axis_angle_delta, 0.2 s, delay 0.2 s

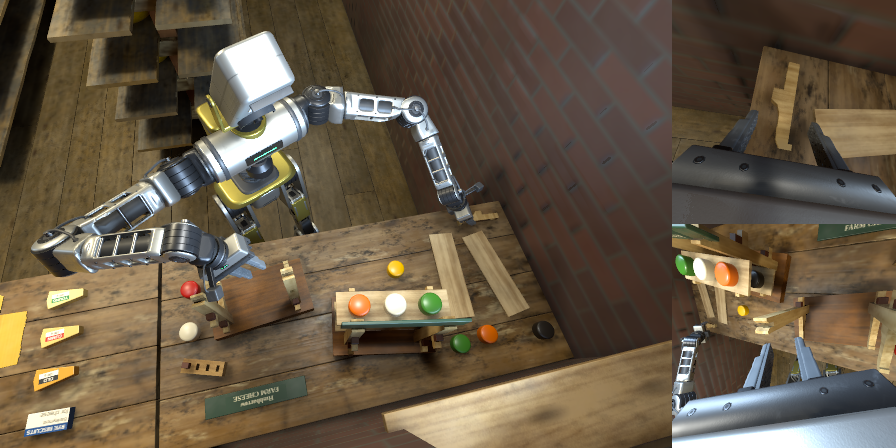R 379 -200 374, 23 39 -89, -15 -89 -43, 31. L 546 557 56, 33 56 -76, 87 -49 2, 70. Base. Camera 667 -215 1119, -32 29 -90, 61 79 4

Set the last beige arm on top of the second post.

right position: 0.0 0.0 0.0
left position: 0.3 1.2 -0.5; rotation: 1.00 -0.02 0.04 2.8
base: 0.0 0.0 0.0
